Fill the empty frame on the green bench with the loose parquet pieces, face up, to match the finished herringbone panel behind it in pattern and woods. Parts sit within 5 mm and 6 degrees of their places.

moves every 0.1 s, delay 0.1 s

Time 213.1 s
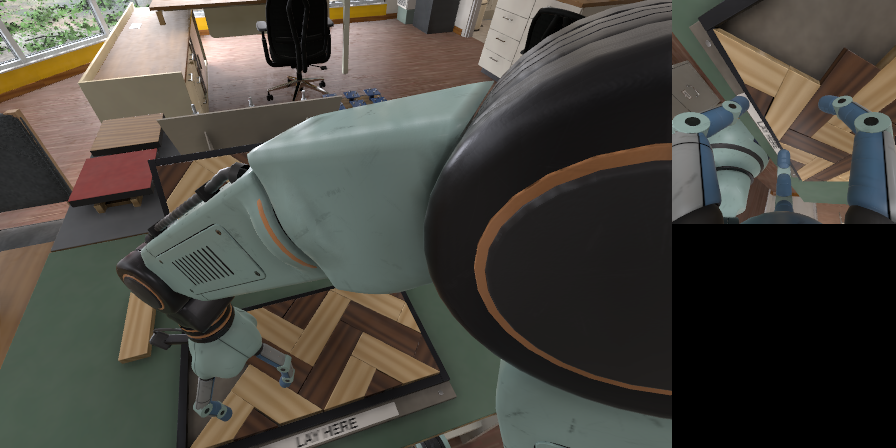C547 R470627294514598485560503580088t500448647i546526647m455526646e522516270

R546501550503530502500
R546502550504530501500
R547502550504530501500
R546501550504530501500
R546501550504530500500
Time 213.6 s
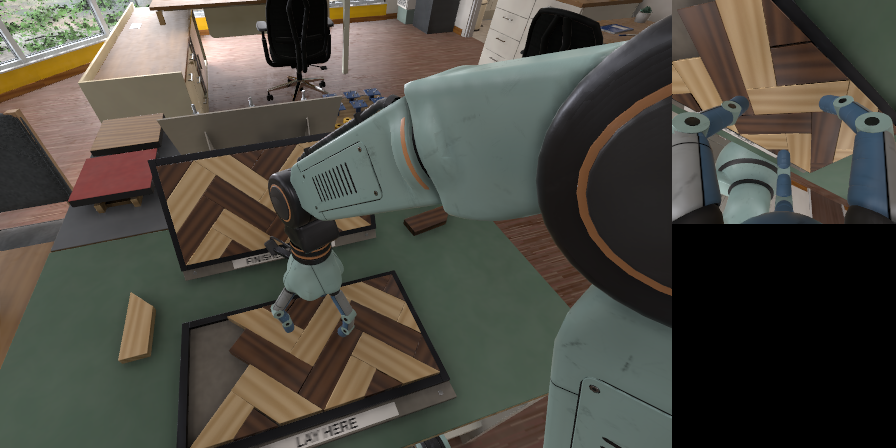C547 R495627320501599485594504535089t500448647i546526647m454526646e535514273

R546502550504530499500
R546503550504531499500
R546502550504530499500
R545502549504529498500
R546502550504530498500
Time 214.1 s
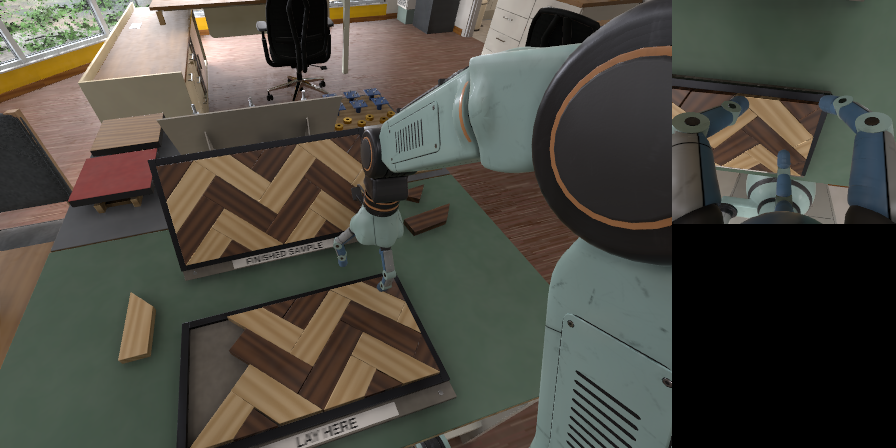C547 R520628347495600492598504479089t500448647i546526647m454526646e540516281

R546502550504530498500
R545503550504530497500
R545503550504530497500
R544504550504530497500
R541514545503529497500
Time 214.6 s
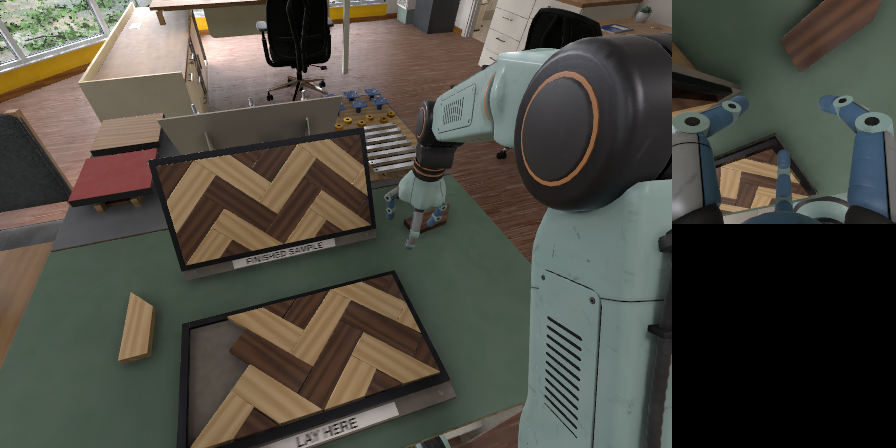C547 R546629374496600501570503429089t500448647i546526647m454526646e546524296

R535523539502526497500
R525523529502518497500
R515518518502511498500
R507510508502506499500
hold
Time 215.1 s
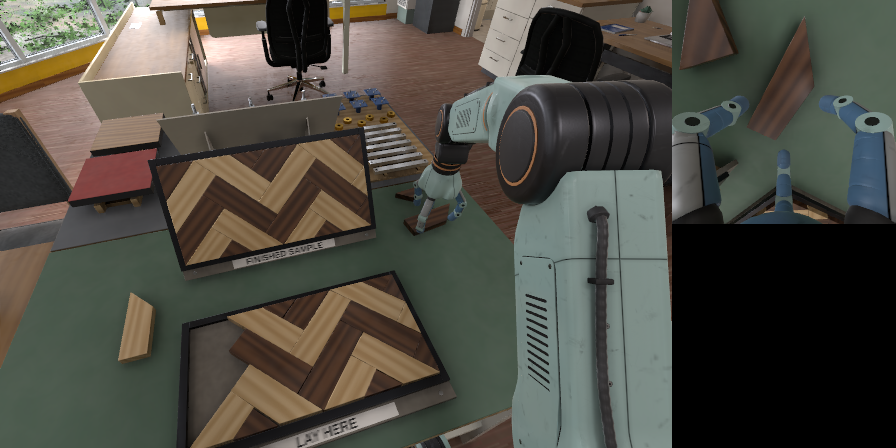C547 R560637390501600504542503409089t500448647i546526647m454526646e551537310

hold
hold
hold
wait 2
R500505501t500505500i496498500m505498500
R500510501499499501500
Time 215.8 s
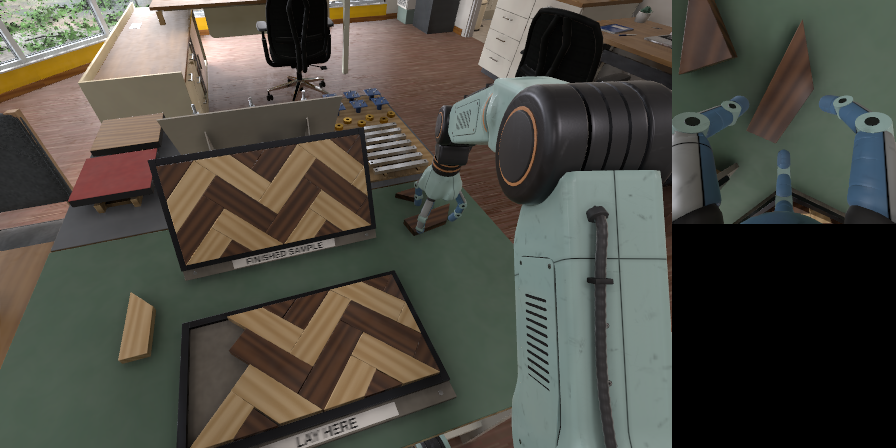C547 R560638390501600505540504409089t500448647i546526647m454526646e552537310

R500512501t500505500i496498500m504498500
R500511501t500505500i496498500m504497500
R500508500t500505500i496498500m504497500
R500505499t500505500i496498500m504497500
Rt500505500i495498500m504498500
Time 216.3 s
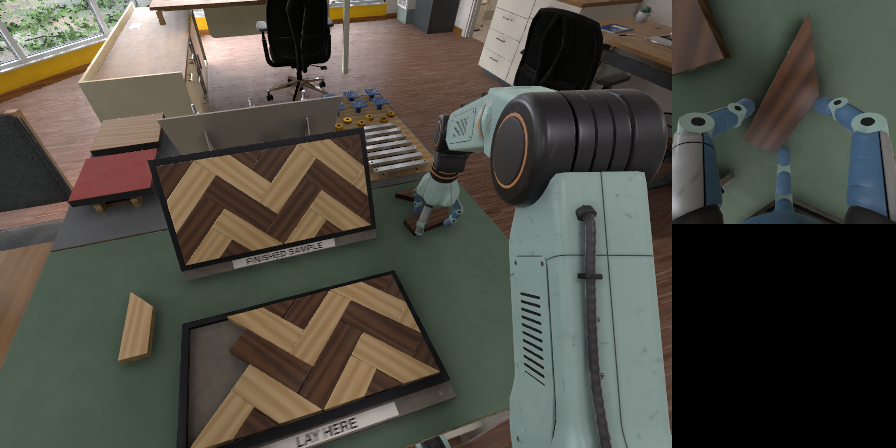C547 R560644391500600504541503409075t500455647i540523647m461523646e552540312

Rt500505500i495498500m504498500
Rt500500499i495497500m504498500
Rt500499500i500499500m504497500
Rm504497500
Rt500501500i499499499m500499500
Rt500506499i494496498m503497499
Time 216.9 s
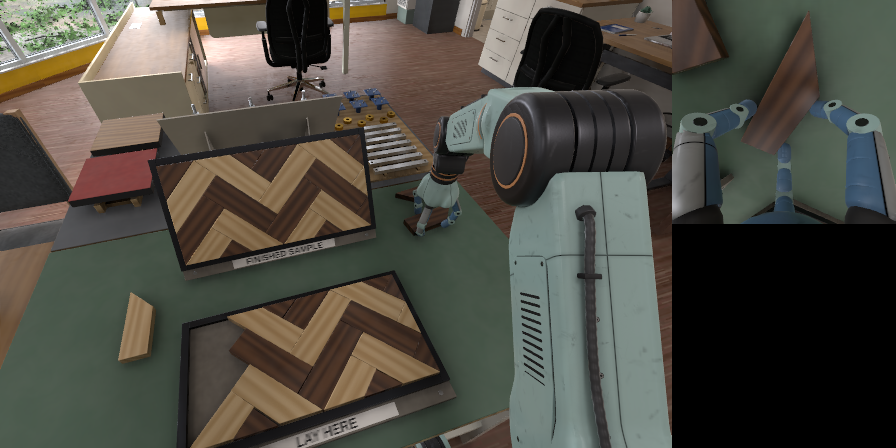C547 R560644390500600504541503409067t500457647i536521647m467520647e552540313

hold
Ri495497499m504497499
Ri497497500
Ri498497500m503497499
Ri499496500
hold
Rm501496500
R500499500i497497499m502497499
R500492500
R501484499500499500500
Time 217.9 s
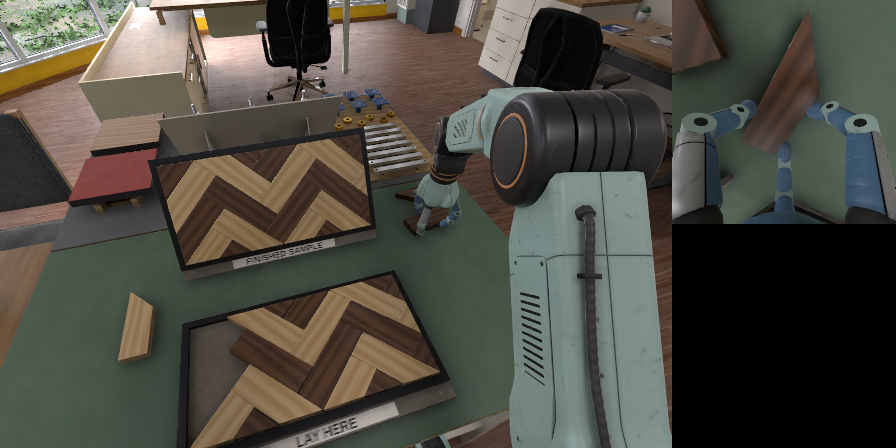C547 R560644390500600504541503409062t500458647i532520646m468520646e552540312

R502474491500493500500
R502467481500484500500
R498469463500472500500
R490476448500461500500
R476486443500455500500
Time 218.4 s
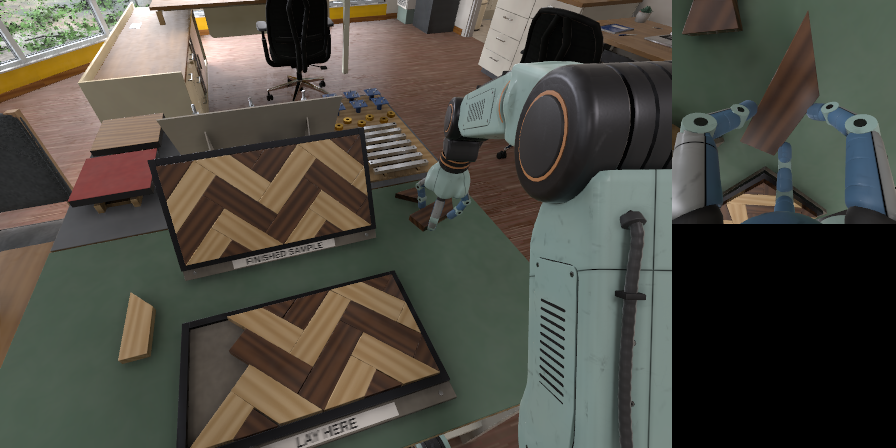C547 R560631381499600504562504422062t500458647i532520646m468520646e551529302

R464495445499453501500
R455500450499453501500
R449500454499453500500
R446499458499453500500
R444500461498453501500
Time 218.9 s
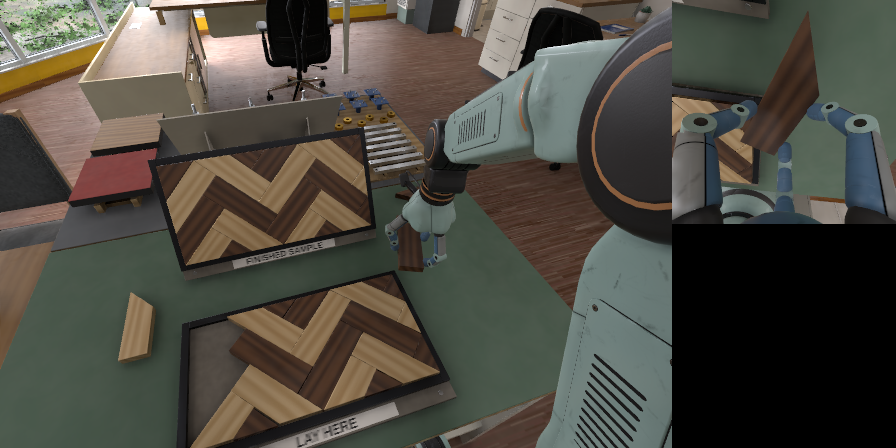C547 R540627353496600503600504498062t500458647i531520646m469520646e545515280

R442500463498453501500
R440500464499452501500
R439500465499452501500
R439500466499453501500
R439500467499453501500
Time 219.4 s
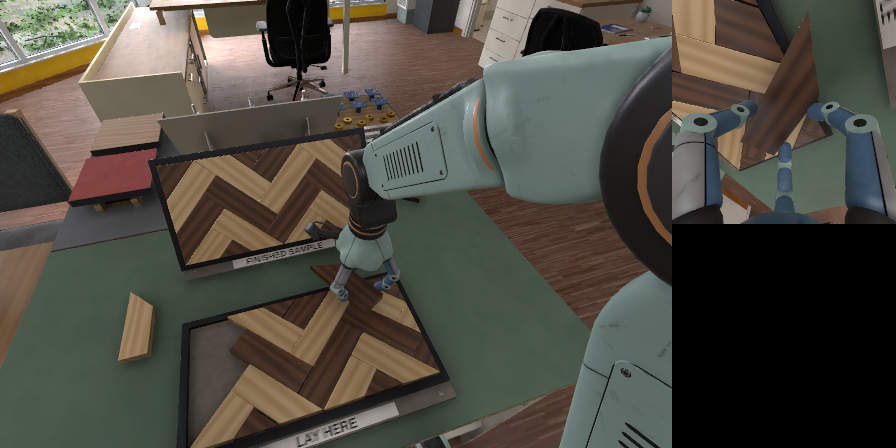C547 R508627333497600498563504578062t500458647i531520646m469520646e540512271

R438500466498452501500
R438500466498453501500
R438500465499453501500
R438500463499452501500
R440501463499453500500
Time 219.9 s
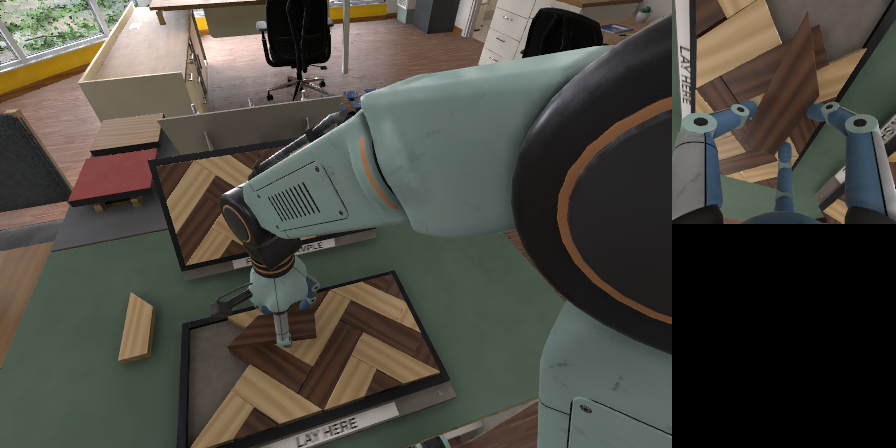C547 R476627314501600495479505598062t500458647i531520646m469520646e530515272

R445509465499455500500
R453516467499460501500
R468516476499471501500
R481513485499482501500
R491507493500491501500
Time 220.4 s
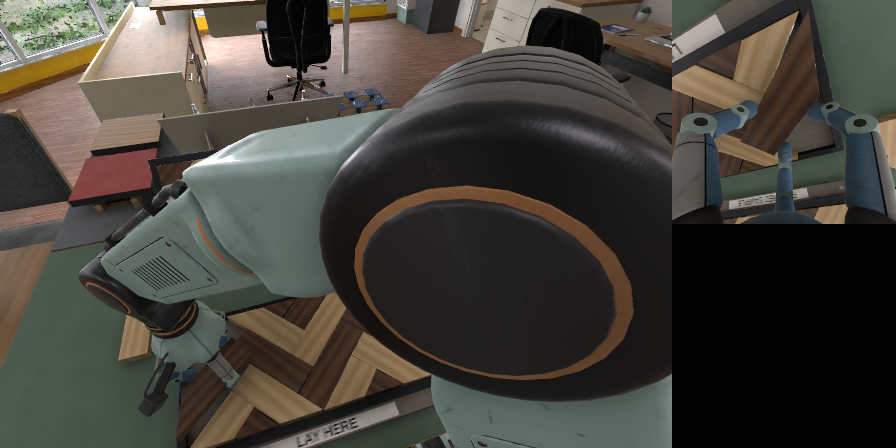C547 R450632297505600496417506555062t500458647i531520646m469520646e513521273

hold
hold
R500500500
hold
hold
hold
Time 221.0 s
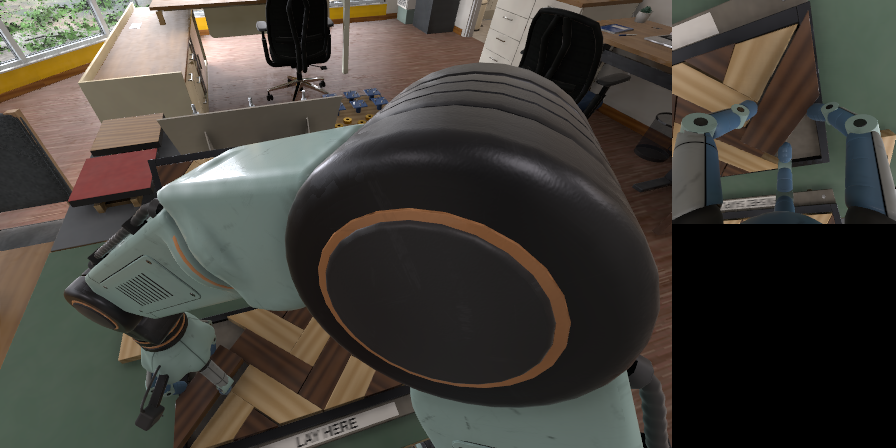C547 R447634295504600497413505549062t500458647i531520646m469520646e511522273

R500505501499500500500
R500510502498500500500
R500511502
R500509500
R501505499
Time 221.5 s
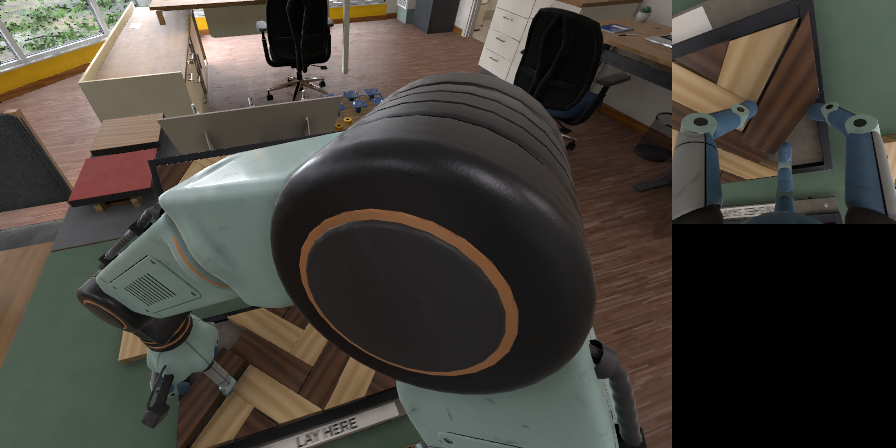C547 R447638296504600495413506549062t500458647i531520646m469520646e510523274

R502502500
R502500501
R502500501
R500501500500500498500
R499502500500500496500
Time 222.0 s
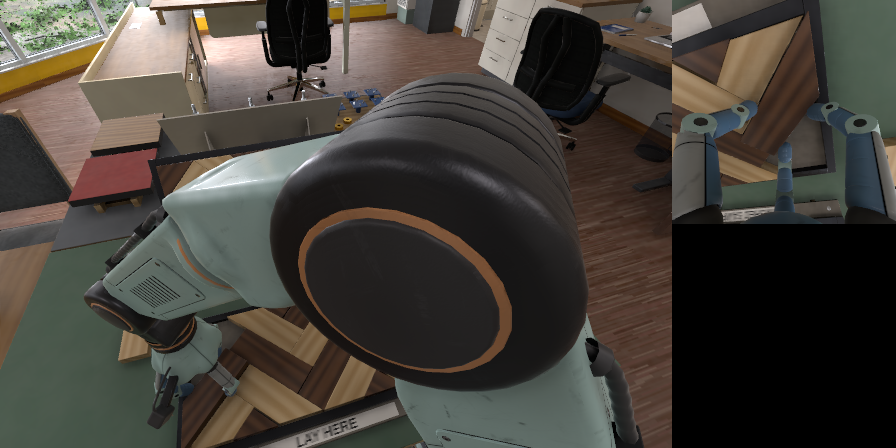C547 R448639296505600495413506549062t500458647i531520646m469520646e509523274

R498503500500500495500
R499503500500500495500
hold
R500501500
hold
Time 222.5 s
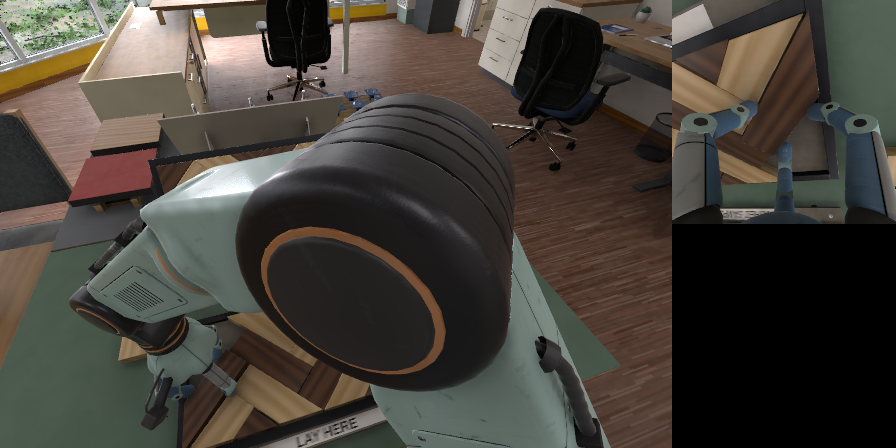C547 R448640296512599495414513549062t500458647i531520646m469520646e506526275

hold
Rt500504500i498498500m502498500
Rt500501500i499499500m501499500
Rt500499500i501501500m499501500
Rt500497500i503502500m497501500
Rt500495500i505502500m495502500
Ri508503500m492503500
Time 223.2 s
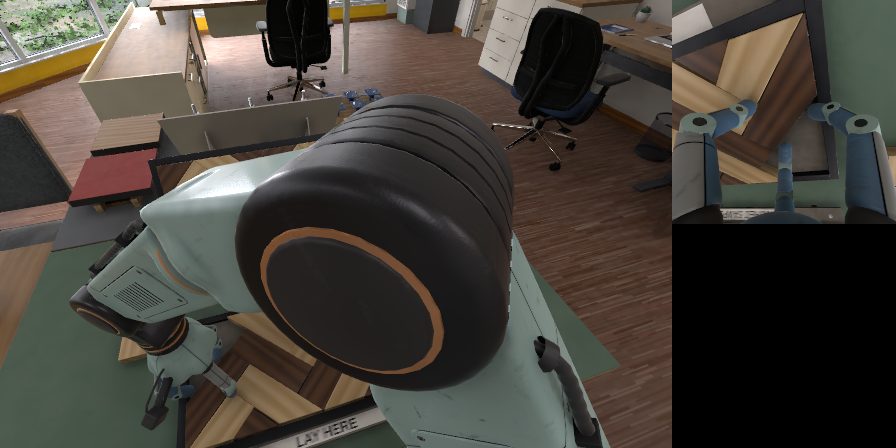C547 R448640296512599495414513549066t500455647i533521646m467521646e505526275

Rt500498500
Rm496502501
R500499500t500501500m498501501
R500497500
R500494500i501500501
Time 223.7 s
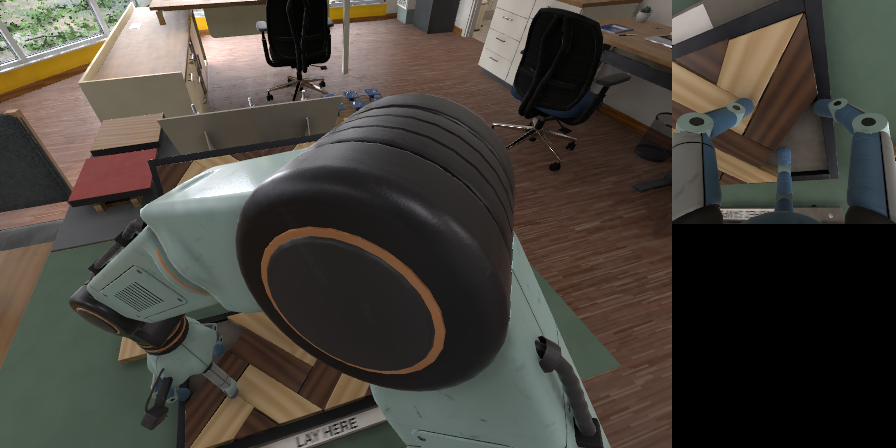C547 R448640296512599495414513549077t500453647i540523646m460524647e506526275

R500489500
R500485500
R500486500
R500490500
R500495500
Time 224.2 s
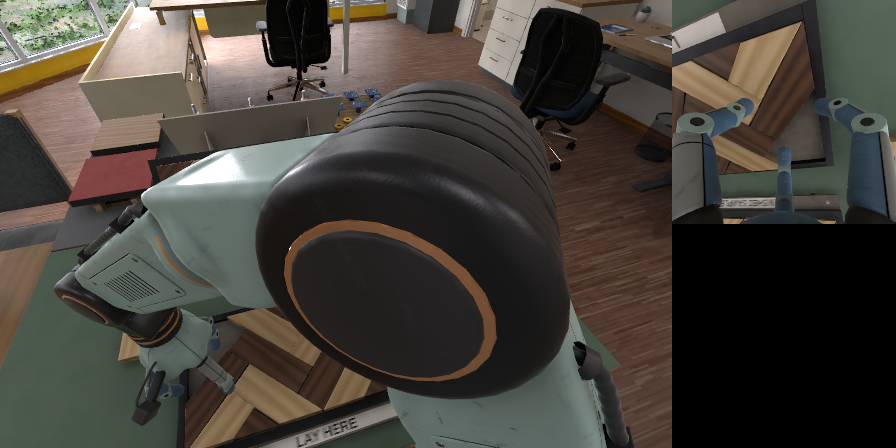C547 R448634296511599495414512549078t500453647i541524647m460524647e508524274

R500498500
hold
hold
R496500502501507500500t500494500i505503500m495502500
R491499505501517500500
R484498510500529501500m495502500
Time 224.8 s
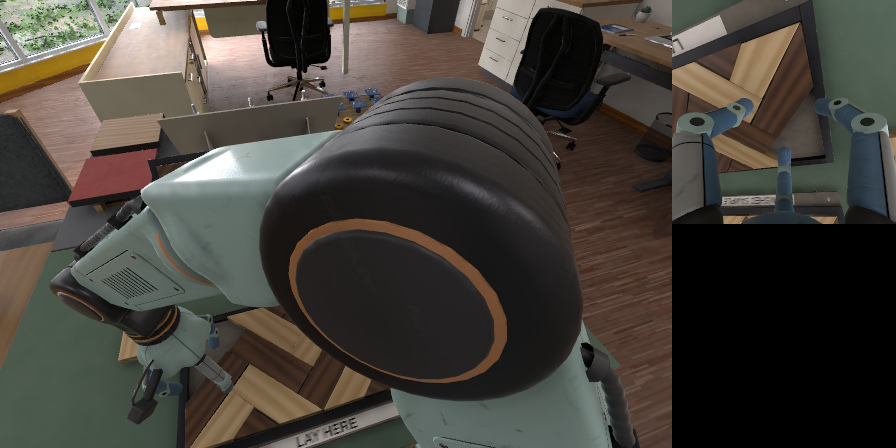C547 R447633296511599495416512552080t500452647i541524647m459524647e508524274

R477497514501540502500
R473498516502545502500m499501500
R471499516502547502500
R471500517502547501500
R471501517502548501500
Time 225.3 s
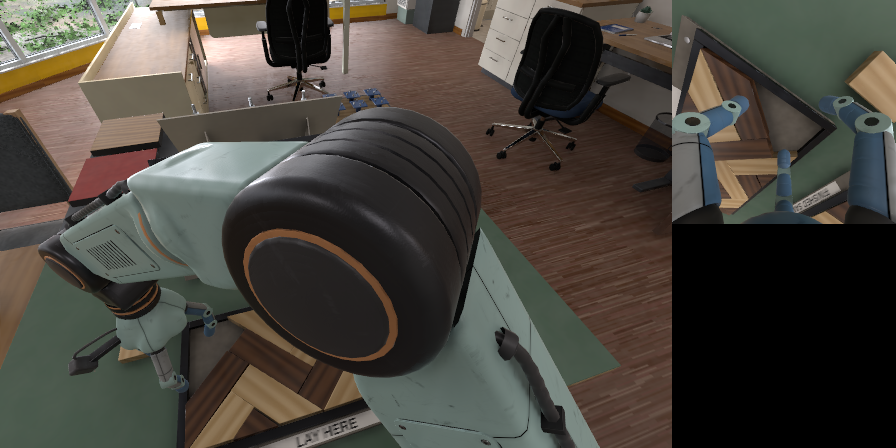C547 R434631304504600492473509596089t500447647i545526647m454526647e502529278

R470501517502549501500
R470501516503548500500
R470502516503548500500
R471505516503547500500
R473511515502545499500
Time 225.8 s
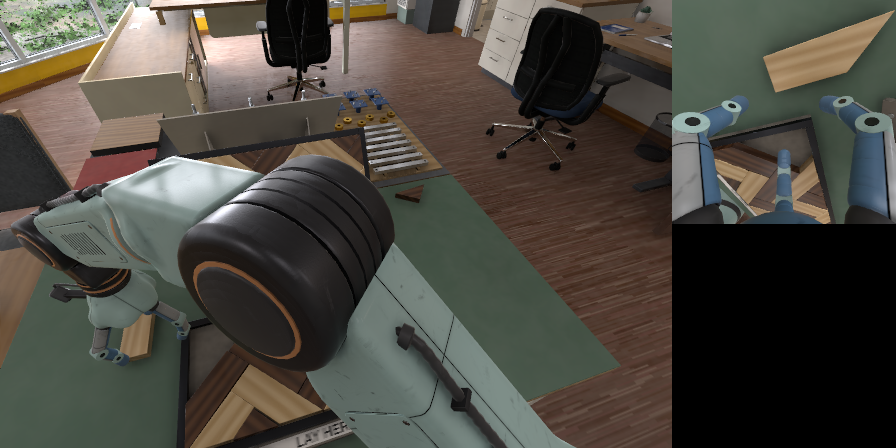C547 R418632313498600495560505580089t500447647i545526647m455526647e493539281

R477515513502541499500
R484513509502529500500
R490508505501518500500
R495503503500509500500
hold
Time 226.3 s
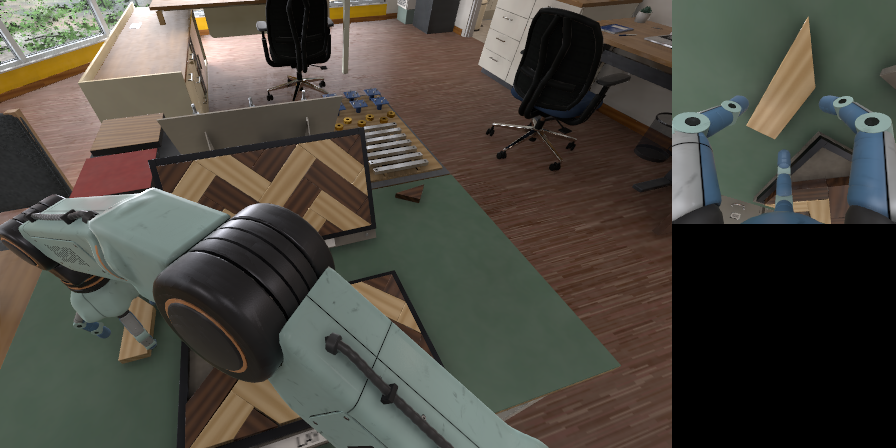C547 R407638320498600499596502528089t500447647i545526647m455526647e483552284

R500501500
hold
hold
hold
hold
R501505500500499500500t500505500i496498500m504498500
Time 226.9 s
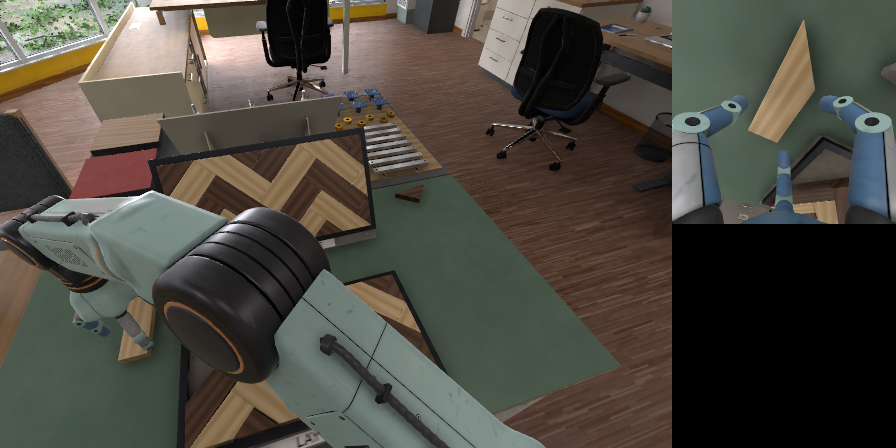C547 R407638320498600499597502526089t500447647i545526647m455526647e483553284

R501510500
R501512500i496498500m504498500
R500512500t500505500i496497500m504497500
R500509500t500505500i496497500m504497500
R500505500t500505500i496497500m504497500
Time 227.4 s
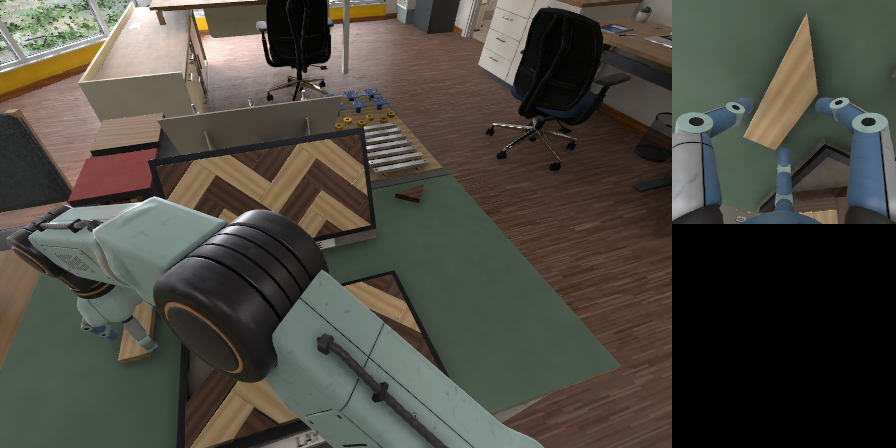C547 R407643320498600499596502527079t500453647i541524647m459524647e482554284

R500502500t500505500i495497500m505497500
Rt500506500i495498500m505498500
Rt500501500i495497500m505497500
Ri500500499m505497500
hold
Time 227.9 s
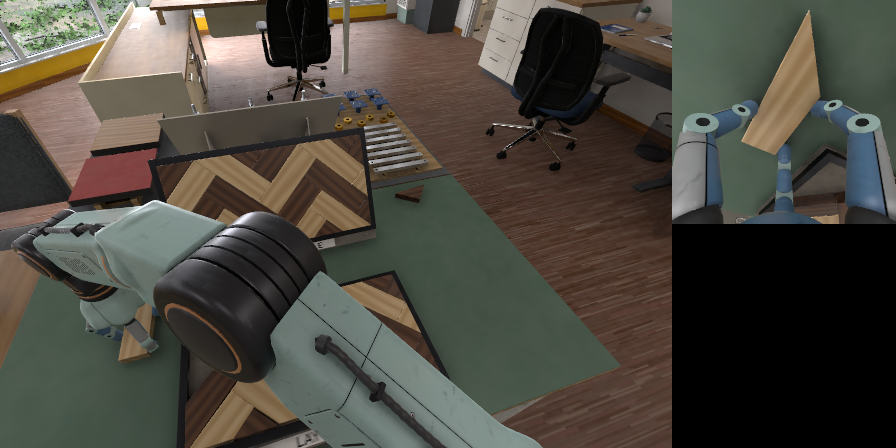C547 R407644320498600499596502527067t500458647i535521647m465521647e482554284

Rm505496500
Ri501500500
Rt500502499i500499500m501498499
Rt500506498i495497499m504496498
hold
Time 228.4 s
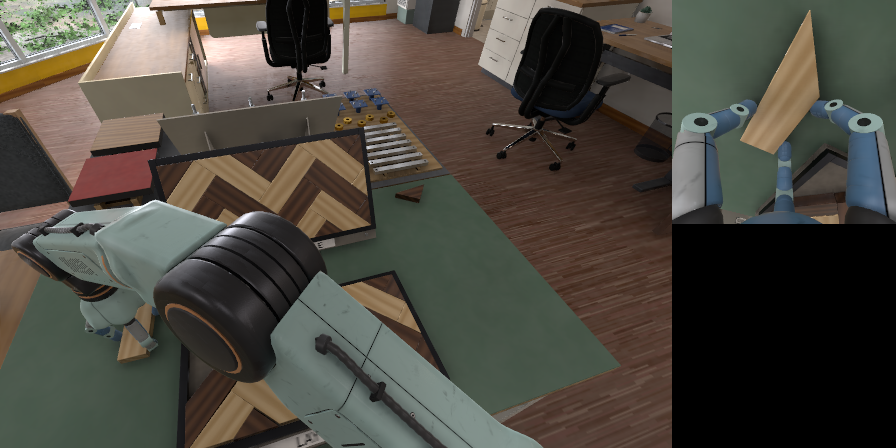C547 R407644320498600499596502527065t500457647i536521646m468520647e482554284

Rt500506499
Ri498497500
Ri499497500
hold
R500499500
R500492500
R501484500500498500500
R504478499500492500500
